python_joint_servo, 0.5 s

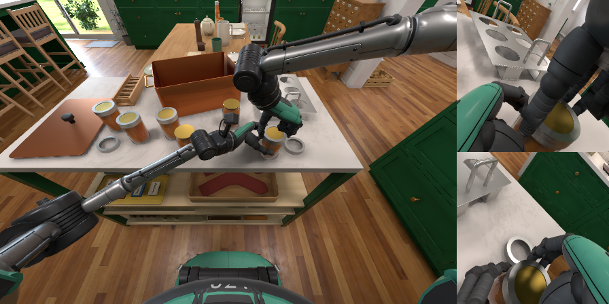R joints 123 26 -115 106 90 -104 151, 468 -136 97, -1 0 -100, 19 -98 0, 66, tips 15 6 125, 25 86 125, 5 87 126, -10 43 56, -22 42 51. L joints 46 29 -60 108 44 -30 76, 469 -134 53, -17 -89 -43, -98 19 0, 60, tips 13 -9 124, 25 -83 126, 7 -86 126, -10 -43 56, -22 -41 51. Torso joints 215. Base. Head 0 43. Camera 150 0 417, 61 0 -79, 0 -100 0
right.servo_j([2.141, 0.458, -2.011, 1.845, 1.576, -1.819, 2.638])
right.gripper.move(0.066)
right.move_thumb(0.015, 0.006, 0.125)
right.move_index(0.025, 0.086, 0.125)
right.move_middle(0.005, 0.087, 0.126)
right.move_ring(-0.010, 0.043, 0.056)
right.move_little(-0.022, 0.042, 0.051)
left.servo_j([0.801, 0.511, -1.044, 1.883, 0.777, -0.532, 1.324])
left.gripper.move(0.060)
left.move_thumb(0.013, -0.009, 0.124)
left.move_index(0.025, -0.083, 0.126)
left.move_middle(0.007, -0.086, 0.126)
left.move_ring(-0.010, -0.043, 0.056)
left.move_little(-0.022, -0.041, 0.051)
torso.move(0.215)
base.move(0.000, 0.000, 0.000)
head.move(0.002, 0.752)

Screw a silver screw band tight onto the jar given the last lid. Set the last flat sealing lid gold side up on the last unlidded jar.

right.servo_j([2.140, 0.456, -2.009, 1.840, 1.582, -1.823, 2.645])
right.gripper.move(0.080)
right.move_thumb(0.016, -0.001, 0.125)
right.move_index(0.023, 0.095, 0.125)
right.move_middle(0.006, 0.096, 0.126)
right.move_ring(-0.010, 0.042, 0.060)
right.move_little(-0.022, 0.040, 0.054)
left.servo_j([0.786, 0.505, -1.034, 1.887, 0.747, -0.538, 1.340])
left.gripper.move(0.081)
left.move_thumb(0.014, 0.002, 0.124)
left.move_index(0.024, -0.094, 0.126)
left.move_middle(0.006, -0.096, 0.126)
left.move_ring(-0.010, -0.041, 0.062)
left.move_little(-0.022, -0.039, 0.056)
